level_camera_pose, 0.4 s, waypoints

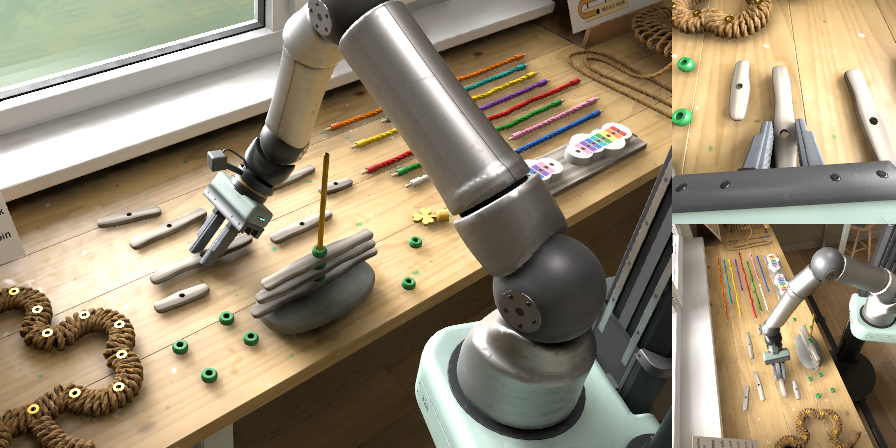R -156 834 889, -54 73 -42, -61 0 80, 24. Base. Camera 1617, 4 65 76, 100 -7 0
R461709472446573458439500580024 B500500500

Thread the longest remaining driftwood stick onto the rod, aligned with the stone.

R470692474446573458439500580000
